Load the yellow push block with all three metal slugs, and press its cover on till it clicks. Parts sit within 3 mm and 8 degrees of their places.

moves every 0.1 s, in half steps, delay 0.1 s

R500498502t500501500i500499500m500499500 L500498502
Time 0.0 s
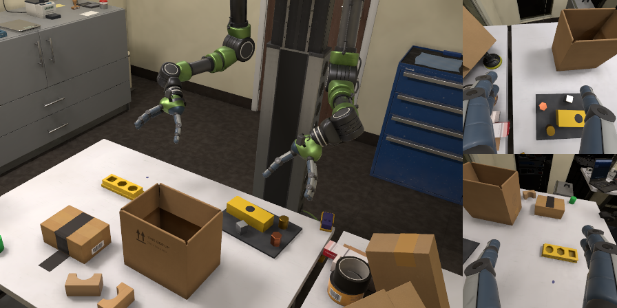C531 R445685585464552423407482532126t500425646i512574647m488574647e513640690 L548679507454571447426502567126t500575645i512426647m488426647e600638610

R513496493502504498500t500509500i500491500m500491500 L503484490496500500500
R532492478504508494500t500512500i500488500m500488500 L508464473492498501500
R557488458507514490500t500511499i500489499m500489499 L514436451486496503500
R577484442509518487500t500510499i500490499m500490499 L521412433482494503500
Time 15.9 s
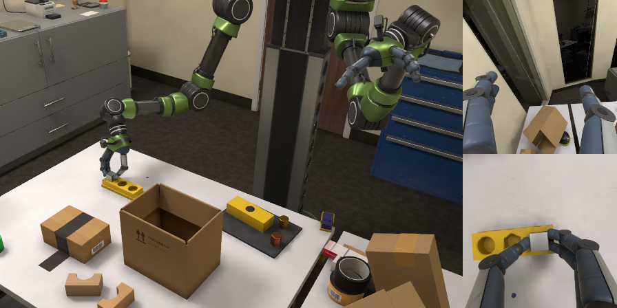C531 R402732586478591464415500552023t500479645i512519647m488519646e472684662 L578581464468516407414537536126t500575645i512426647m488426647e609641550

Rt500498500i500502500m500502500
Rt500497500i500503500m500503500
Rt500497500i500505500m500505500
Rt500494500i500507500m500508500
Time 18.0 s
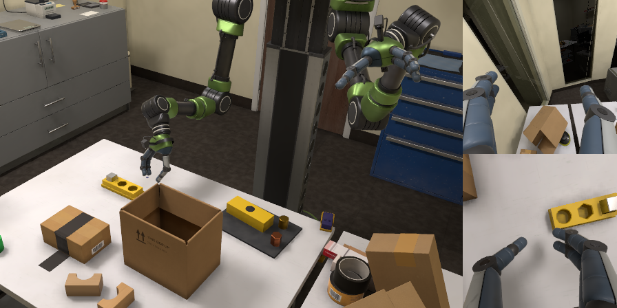C531 R447722571475592471423500564041t500471646i512528647m488529646e496691669 L578581464468516407414537536126t500575645i512426647m488426647e609641550

R642500457500510496500
R642500457500510496500
R642500457500512496500
R640498457500512496500
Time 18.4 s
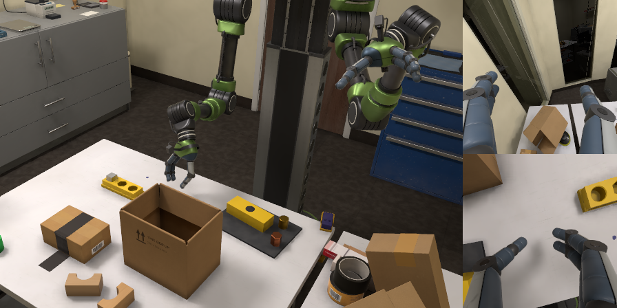C531 R469722564475593473427500569041t500471646i512528647m488529646e500692670 L578581464468516407414537536126t500575645i512426647m488426647e609641550

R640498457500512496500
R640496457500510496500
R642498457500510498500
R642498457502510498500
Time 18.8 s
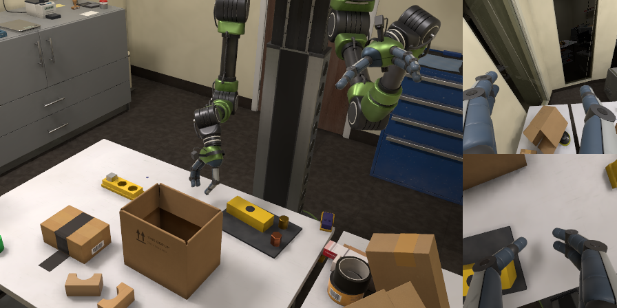C531 R491722557475594476432501573041t500471646i512528647m488529646e503691666 L578581464468516407414537536126t500575645i512426647m488426647e609641550

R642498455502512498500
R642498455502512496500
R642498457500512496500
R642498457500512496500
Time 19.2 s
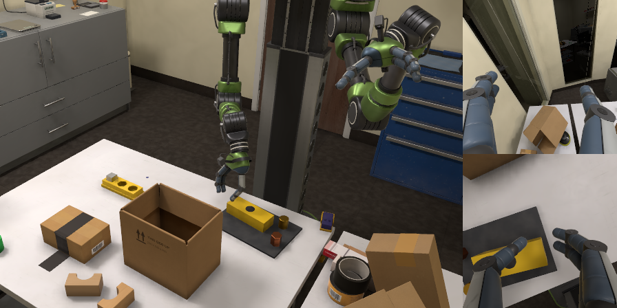C531 R512722550474594479437500577041t500471646i512528647m488529646e508689658 L578581464468516407414537536126t500575645i512426647m488426647e609641550

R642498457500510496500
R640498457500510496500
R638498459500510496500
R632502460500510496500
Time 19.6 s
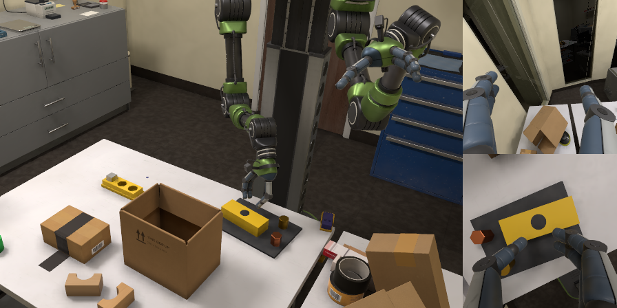C531 R534722543474595481442500581041t500471646i512528647m488529646e516685648 L578581464468516407414537536126t500575645i512426647m488426647e608641550

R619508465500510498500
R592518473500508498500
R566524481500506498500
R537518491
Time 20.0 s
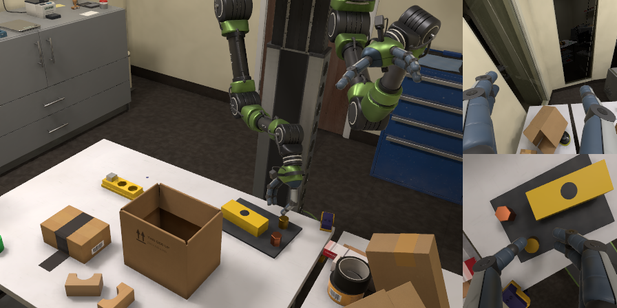C531 R552724537474595483446500584041t500471646i512528647m488529646e524680640 L578581464468516407414537536126t500575645i512426647m488426647e608641550

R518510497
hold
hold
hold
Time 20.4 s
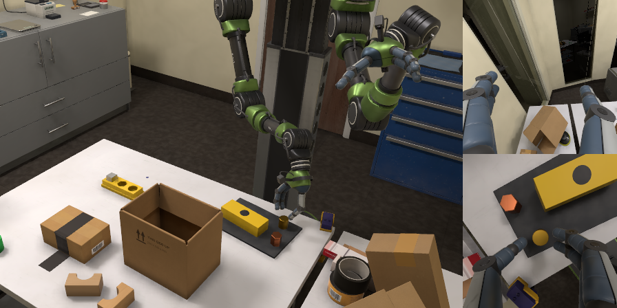C531 R556726536474595484447500585041t500471646i512528647m488529646e525679639 L578581464468516407414537536126t500575645i512426647m488426647e608641550

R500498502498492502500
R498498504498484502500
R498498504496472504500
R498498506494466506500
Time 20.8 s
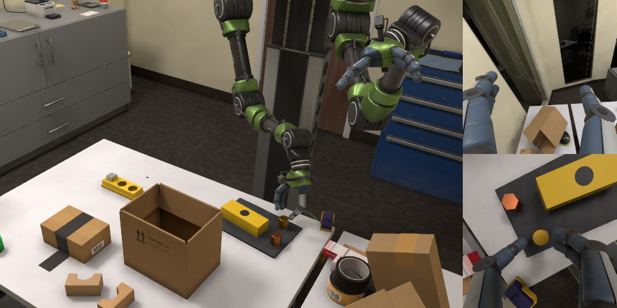C531 R556726536475595481441500581041t500471646i512528647m488529646e524680640 L578581464468516407414537536126t500575645i512426647m488426647e608641550

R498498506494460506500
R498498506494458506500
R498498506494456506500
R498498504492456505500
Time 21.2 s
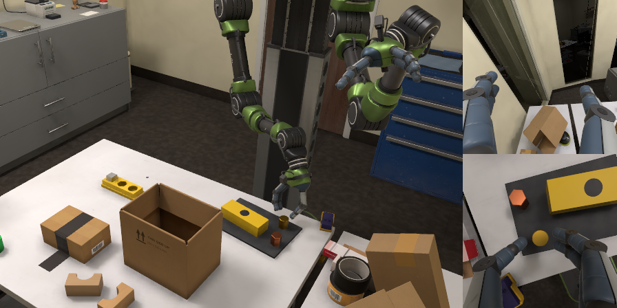C531 R555726537477593472425501566041t500471646i512528647m488529646e522682643 L578581464468516407414537536126t500575645i512426647m488426647e608641550

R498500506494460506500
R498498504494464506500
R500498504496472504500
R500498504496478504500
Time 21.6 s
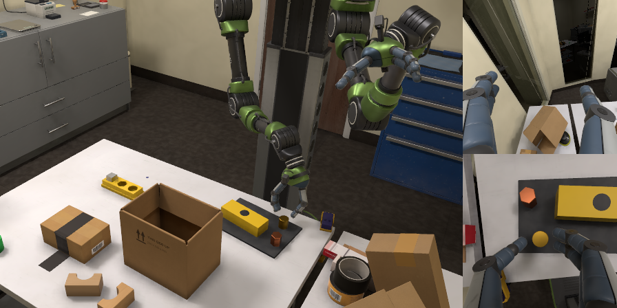C531 R555726537480591465413500550041t500471646i512528647m488529646e519684646 L578581464468516407414537536126t500575645i512426647m488426647e608641550

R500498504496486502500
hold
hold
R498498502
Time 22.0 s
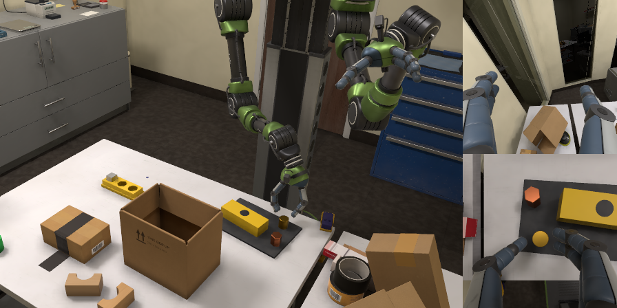C531 R555726537482591462410500544041t500471646i512528647m488529646e519684646 L578581464468516407414537536126t500575645i512426647m488426647e608641550

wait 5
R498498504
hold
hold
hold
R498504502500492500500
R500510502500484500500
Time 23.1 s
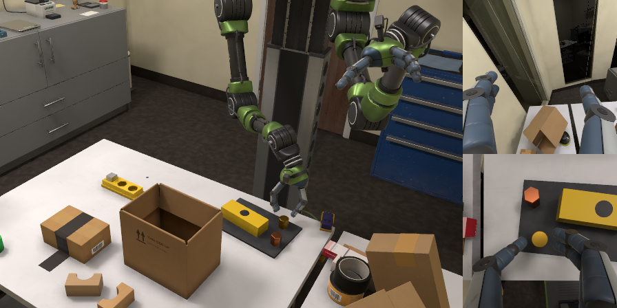C531 R555726537482591462410500544041t500471646i512528647m488529646e519684647 L578581464468516407414537536126t500575645i512426647m488426647e608641550

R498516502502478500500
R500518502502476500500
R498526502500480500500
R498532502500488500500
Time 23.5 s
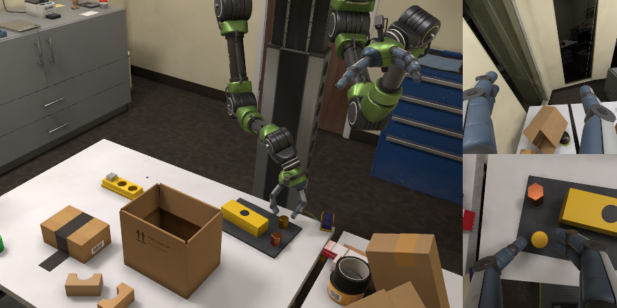C531 R555729537486591461406500533041t500471646i512528647m488529646e518684646 L578581464468516407414537536126t500575645i512426647m488426647e608641550

R498536504
R500530504
R500520504
hold
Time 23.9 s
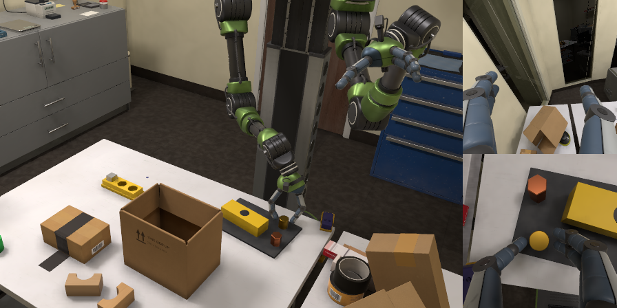C531 R555734537487591461405500531041t500471646i512528647m488529646e517684647 L578581464468516407414537536126t500575645i512426647m488426647e608641550

hold
hold
hold
Rt500505500i500496500m500497501
Ri500495500m500496501
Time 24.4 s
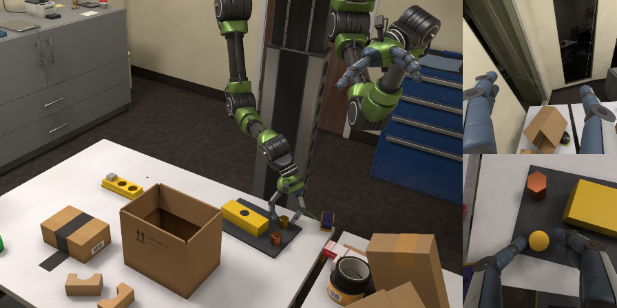C531 R555734537487591461405500531039t500472646i512528647m488528646e517684647 L578581464468516407414537536126t500575645i512426647m488426647e608641550

Rt500506500i500495500m500495500
Rt500506500i500495500m500494500
Rt500501500i500495500m500494500
Ri500495500m500495500
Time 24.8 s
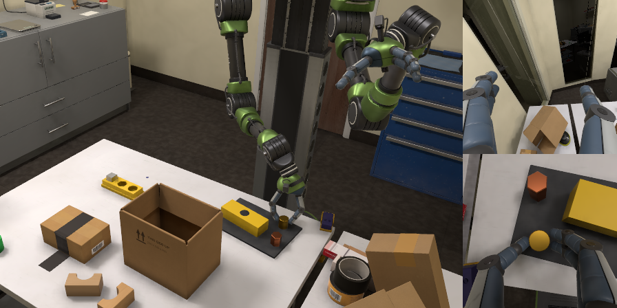C531 R555734537487591461405500531028t500477646i512522647m488522647e517684647 L578581464468516407414537536126t500575645i512426647m488426647e608641550

Ri500499500m500494500
Rt500505498i500497499m500497499
Rt500513496i500492497m500493497
Rt500519493i500487495m500488495
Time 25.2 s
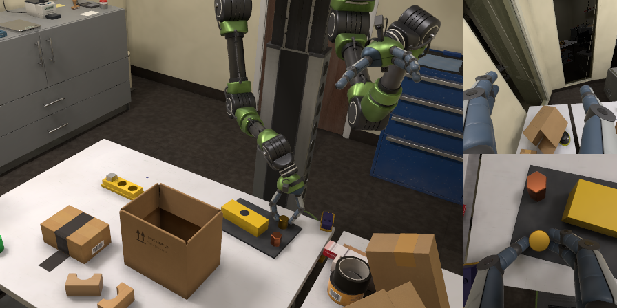C531 R555735537487591461405500531026t500477645i512520647m488519647e517684647 L578581464468516407414537536126t500575645i512426647m488426647e608641550

R500492502t500515495i500490497m500490497
R500466502i500490497
R494436504m500490497
R471410508i500488496m500489496
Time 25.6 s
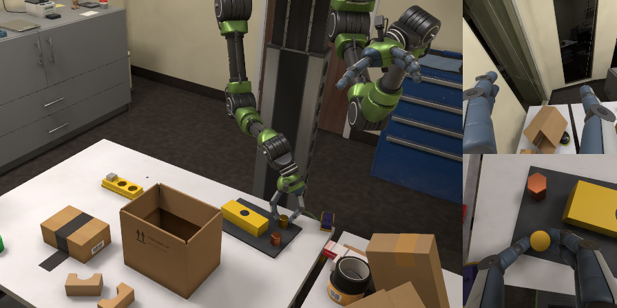C531 R555731537487591461405500531024t500478645i512520647m488519647e517684647 L578581464468516407414537536126t500575645i512426647m488426647e608641550

R442402518500502500500t500516494i500487495m500488495
R407422529500504500500t500518494i500485495m500486495
R381448537t500519493
R362472541500506500500
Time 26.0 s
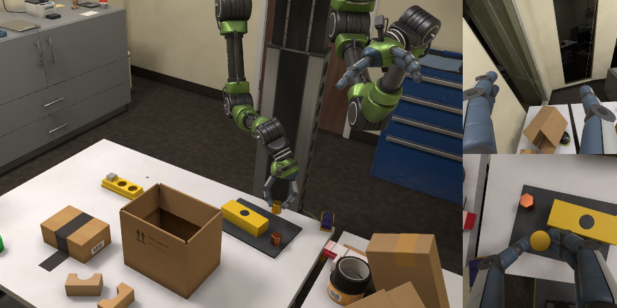C531 R544719540487591461405500532024t500479645i512520646m488519646e513686650 L578581464468516407414537536126t500575645i512426647m488426647e608641550

R356486543m500486495
R354494543500506500500
R354496543
R354498543500504502500
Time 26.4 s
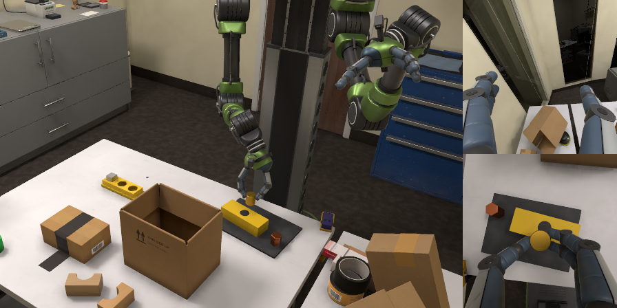C531 R521717546486591461406501534024t500479645i512520647m488519646e506689658 L578581464468516407414537536126t500575645i512426647m488426647e608641550

R352498543500504502500
R354498545500506502500
R354496545
R354498545500506500500
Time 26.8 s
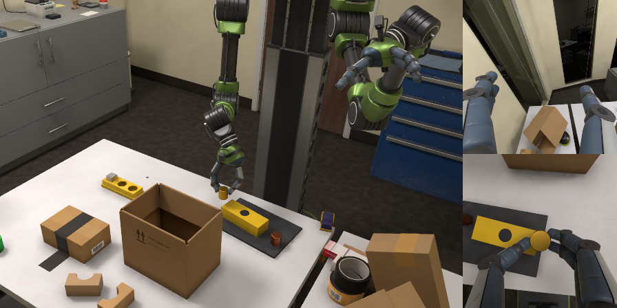C531 R499717553485591461407500536024t500479645i512520647m488519646e502690663 L578581464468516407414537536126t500575645i512426647m488426647e609641550

R354498543
R354498543500504502500t500518493i500484494
R354498545500504502500
R354498545500506502500
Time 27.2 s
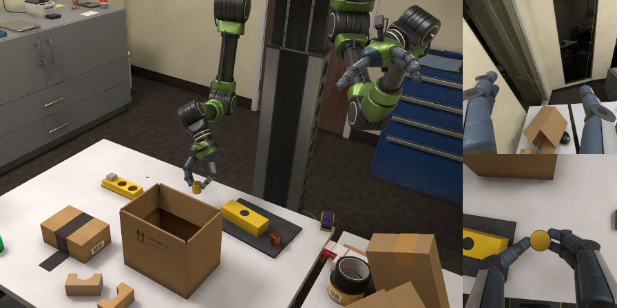C531 R476717559484591461408500538024t500479645i512520646m488519646e498691665 L578581464468516407414537536126t500575645i512426647m488426647e609641550

R352496545
R352496543500506500500
R354496543
R354500545502504500500
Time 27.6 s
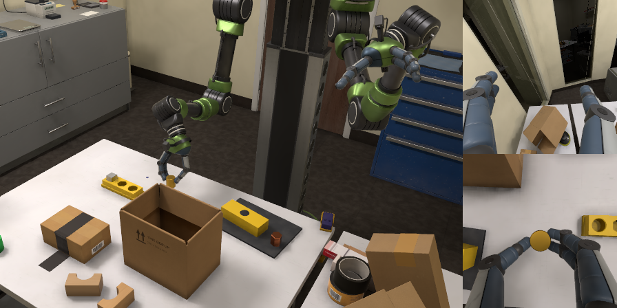C531 R453717565483591461409501541023t500479645i512520646m488519646e492690664 L578581464468516407414537536126t500575645i512426647m488426647e609641550

R356500543500504502500
R362508541500504502500
R377514538500506502500
R403526531
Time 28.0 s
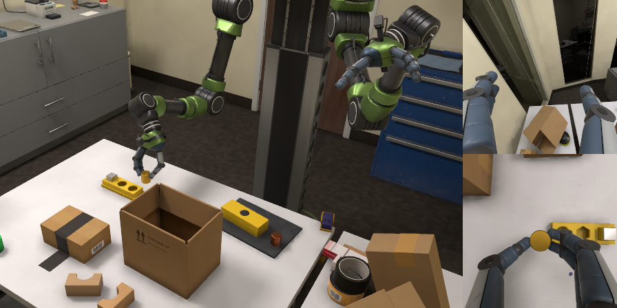C531 R432719571482591462409500542023t500479645i512520646m488519646e484688661 L578581464468516407414537536126t500575645i512426647m488426647e609641550

R434534523
R463528513
hold
hold
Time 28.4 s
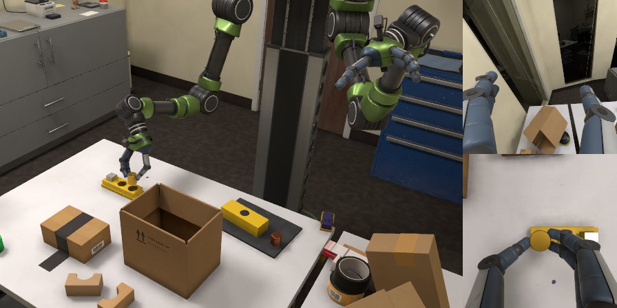C531 R423723574482591462410500544023t500479645i512520646m488519646e480687661 L577581464468516407414537536126t500575645i512426647m488426647e609641550

hold
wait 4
R502498500
hold
hold
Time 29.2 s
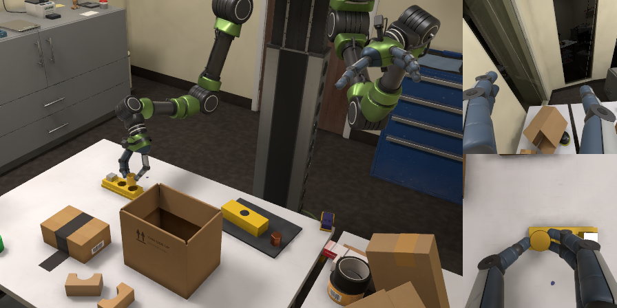C531 R423724574481591462410500544023t500479645i512520646m488519646e480687661 L577581464468516407414537536126t500575645i512426647m488426647e609641550

R502496502
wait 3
R500500504
R502504504
R502508504
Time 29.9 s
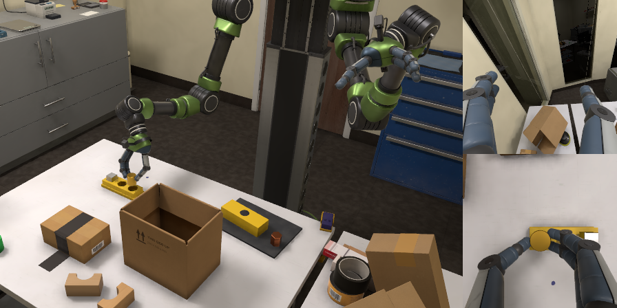C531 R423724574481591462410500544023t500479645i512520646m488519646e481687661 L578581464468516407414537536126t500575645i512426647m488426647e609641550

R502510504
R502512502
R500512502
R500512502
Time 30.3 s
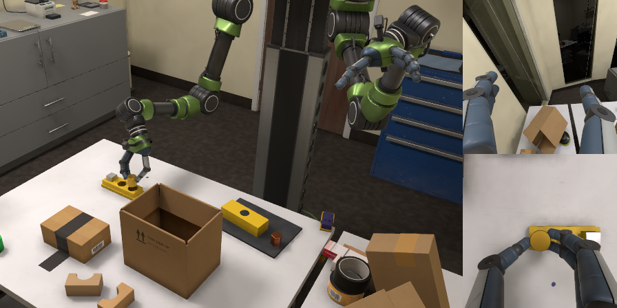C531 R423726574481591462410500544023t500479645i512520646m488519646e481687661 L578581464468516407414537536126t500575645i512426647m488426647e609641550

R500512502
R500512502
R500512502
R502512502
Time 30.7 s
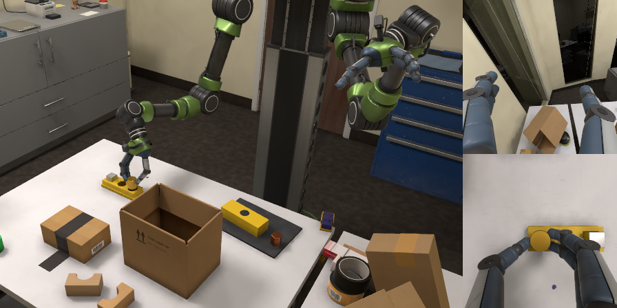C531 R423728574481591462410500544023t500479645i512520646m488519646e481687661 L577581464468516407414537536126t500575645i512426647m488426647e609641550

R502512502
R502514502t500517494i500483494
R500514502
R500516502
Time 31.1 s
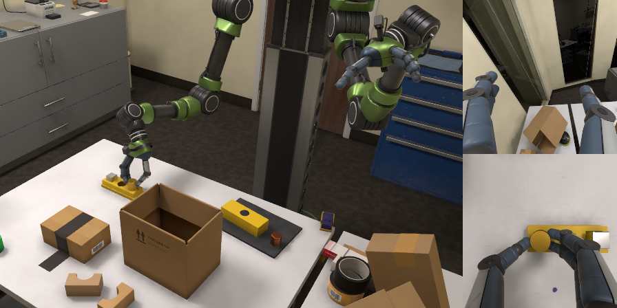C531 R423730574481591462410500544023t500479645i512520646m488519646e481687661 L578580464468516407414537536126t500575645i512426647m488426647e609641550

R500520502
R500496500
hold
hold
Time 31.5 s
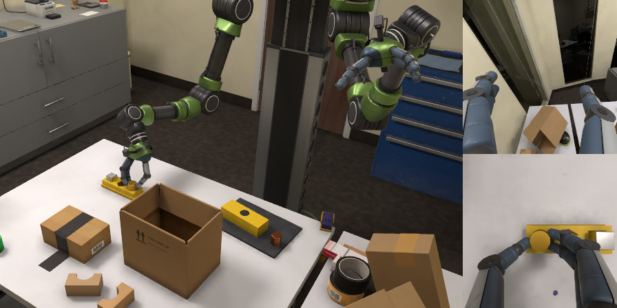C531 R423732574481591463410500544023t500479645i512520646m488519646e481687661 L577581464468516407414537536126t500575645i512426647m488426647e609641550

hold
hold
R500496502
Rt500519492i500486495
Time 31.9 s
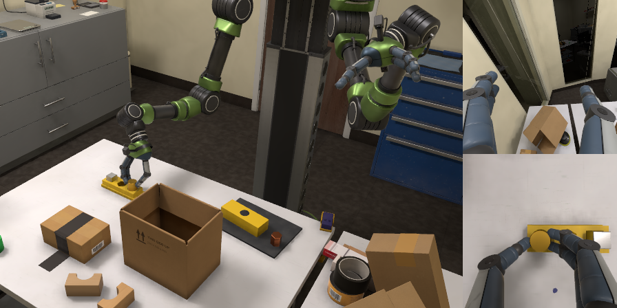C531 R424730574481591462410500544023t500479645i512520646m488519646e481687661 L578580464468516407414537536126t500575645i512426647m488426647e609641550

R500502502
R500506502
R500508502
R500508502
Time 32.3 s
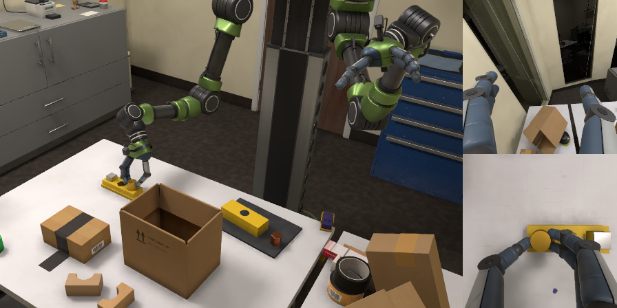C531 R423731574481591462410500544023t500479645i512520646m488519646e481687661 L578581464468516407414537536126t500575645i512426647m488426647e609641550

R500508502
R500508502
R500506502
hold
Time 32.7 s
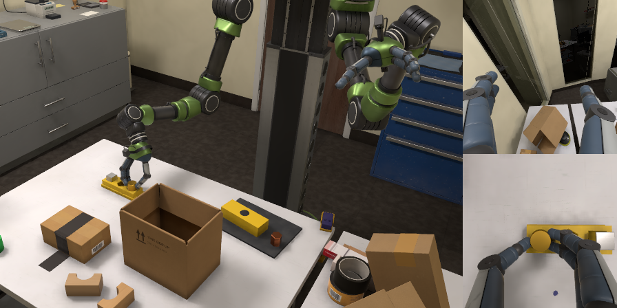C531 R423732574481591462410500544023t500479645i512520646m488519646e481687661 L578580464468516407414537536126t500575645i512426647m488426647e609641550

hold
R500498502
hold
hold
hold
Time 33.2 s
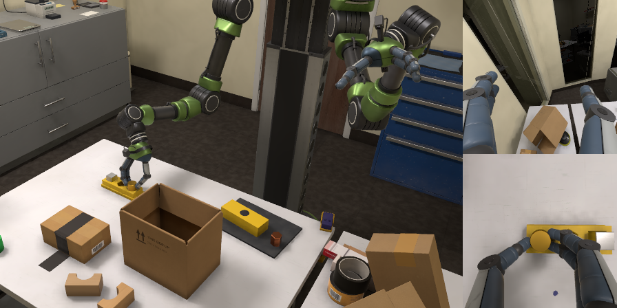C531 R423732573481591462410499544023t500479645i512520646m488519646e481687661 L578581464468516407414537536126t500575645i512426647m488426647e609641550

hold
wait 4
Rt500511496i500491497m500491497
Rt500502500i500498500m500498500
Rt500499500i500501500m500501500
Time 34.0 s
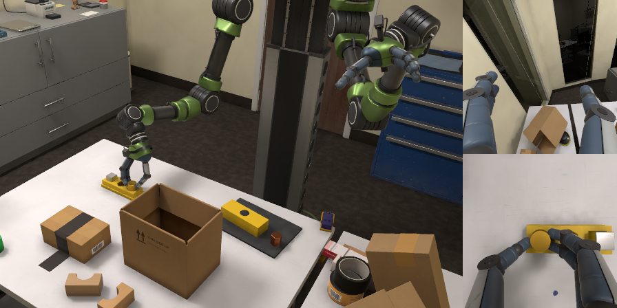C531 R423732574481591462410500544025t500478645i512521647m488519646e481687661 L578581464468516407414537536126t500575645i512426647m488426647e609641550

Rt500498500i500503500m500503500
Rt500497500i500504500m500504500
Rt500495500i500506500m500507500
Rt500495500m500506500
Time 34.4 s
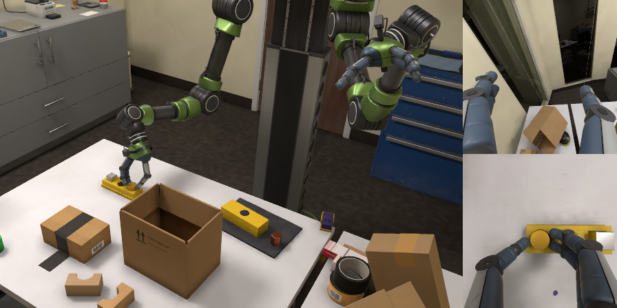C531 R423732574481591462410500544033t500474645i512525647m488523646e481687661 L578581464468516407414537536126t500575645i512426647m488426647e609641550

Rt500497500
hold
hold
R502490502
R504468500
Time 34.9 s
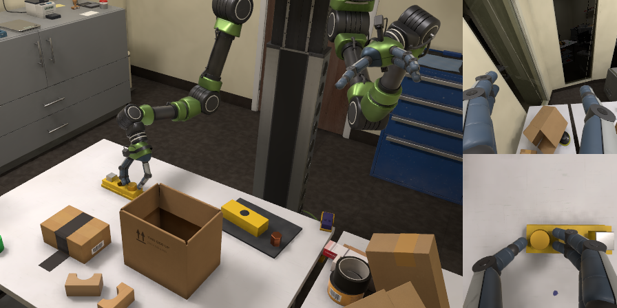C531 R423732574481591462410500544039t500471645i512528647m488527646e481687661 L578581464468516407414537536126t500575645i512426647m488426647e609641550

R519450491m500501500
R552442476
R587450461
R614466449
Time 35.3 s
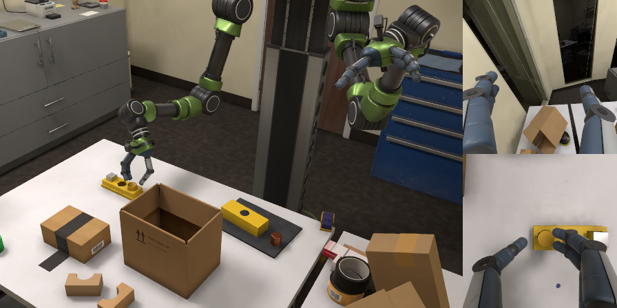C531 R429724571481591462410500544040t500471645i512528647m488528646e483687661 L577581464468516407414537536126t500575645i512426647m488426647e609641550

R625480444
R631492442
R631496442
R633498440498498498500
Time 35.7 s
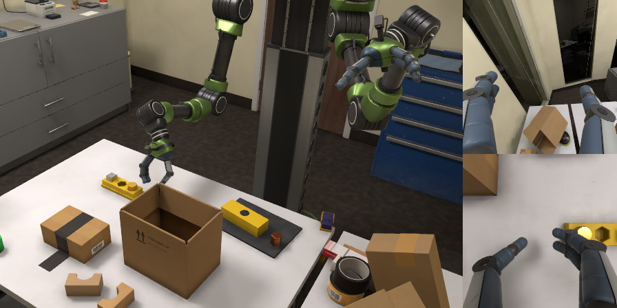C531 R449722561481591463410499544040t500471645i512528647m488528646e490689661 L578581464468516407414537536126t500575645i512426647m488426647e609641550

R633498440
R633498440
R633498440
R633498440
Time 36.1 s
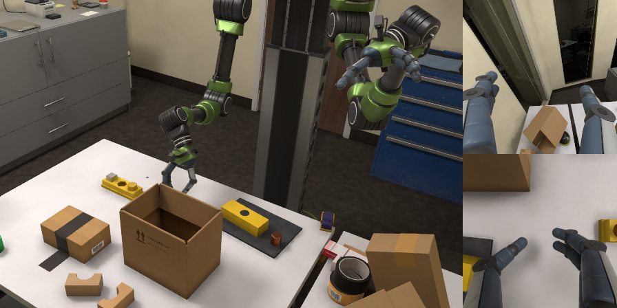C531 R469722552482591462410500543040t500471645i512528647m488528646e495689659 L578581464468516407414537536126t500575645i512426647m488426647e609641550

R633498440
R633498440
R633498442
R633498442
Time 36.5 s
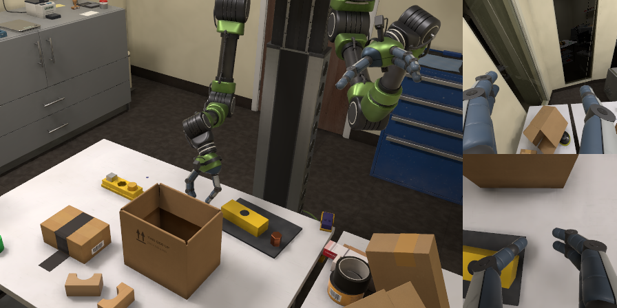C531 R490722542482591463410500543040t500471645i512528647m488528646e500688655 L578581464468516407414537536126t500575645i512426647m488426647e609641550

R631498442
R633498442498498500500
R633498440
R633498440
